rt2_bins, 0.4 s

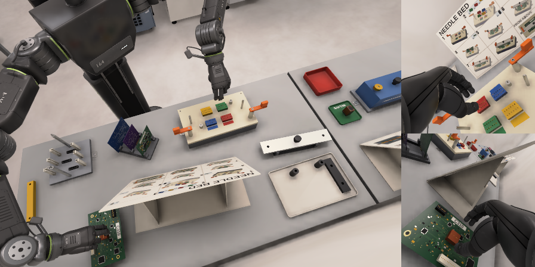R 559 -466 93, 0 1 -100, 48 88 0, 43, tips 12 11 104, 20 67 106, 5 67 105, -8 34 56, -18 33 50. L 540 137 192, 0 0 -100, -86 50 0, 16, tips 13 -25 104, 20 -54 106, 6 -54 105, -8 -34 56, -18 -32 50. Base. Camera 848 -222 794, -35 30 -89, 73 68 -7

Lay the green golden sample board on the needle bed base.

0 127 128 126 128 128 128 116 128 128 128 128 128 128 128 128 128 128 128 128 128 128 128 128 128 128 128 128 128 203 128 128 128 128 128 128 128 128 128 128 128 128 128 128 128 128 128 128
